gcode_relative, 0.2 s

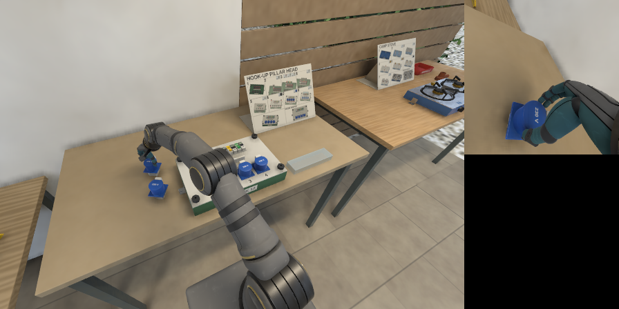R 665 196 78, 0 0 -100, 86 51 0, 51, tips 13 7 104, 18 71 105, 4 72 105. Base. Camera 14 124 665, 64 -30 -70, -43 -90 0

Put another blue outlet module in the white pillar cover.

G91 G1 X-0.1 Y-0.4 Z-6.8 A0.0 B0.0 C0.0 S45.2
M100 (thumb) 0.0 -3.2 1.0
M100 (index) 0.0 -3.7 0.0
M100 (middle) 0.0 -2.8 0.0
